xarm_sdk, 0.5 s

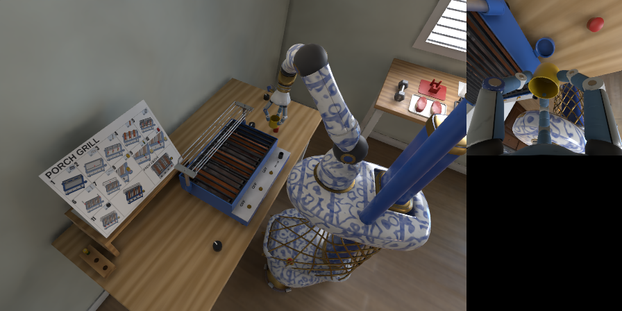R 346 -255 190, 5 24 -97, -95 -28 -12, 45, tips 0 -30 146, 27 16 146, -26 15 146. Base. Camera 303 679 1020, 16 -61 -77, -96 -28 3
arm.set_servo_cartesian([346.3, -254.8, 190.0, -172.9, 12.3, -72.4])
arm.set_gripper_position(270)
arm.move_thumb(0.0, -29.7, 146.1)
arm.move_index(26.8, 16.2, 146.2)
arm.move_middle(-26.4, 15.4, 146.0)
base.move(0.0, 0.0, 0.0)

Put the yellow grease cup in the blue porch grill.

arm.set_servo_cartesian([373.6, -239.6, 175.4, -172.9, 12.7, -75.5])
arm.set_gripper_position(183)
arm.move_thumb(0.0, -19.7, 143.0)
arm.move_index(13.8, 8.2, 141.2)
arm.move_middle(-14.0, 7.8, 141.3)
base.move(0.0, 0.1, 0.0)
